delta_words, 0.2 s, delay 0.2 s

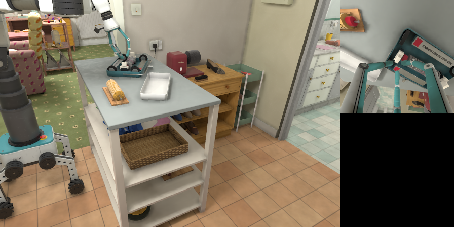R -256 354 1289, 31 95 -2, 6 0 100, 28, tips 0 -21 200, 18 10 200, -18 10 200. Base. Camera 1245, 1 49 87, 100 -2 0

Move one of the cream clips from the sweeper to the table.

R down 27 cw 1 open 1t500500499i500500500m500500500 B500500500
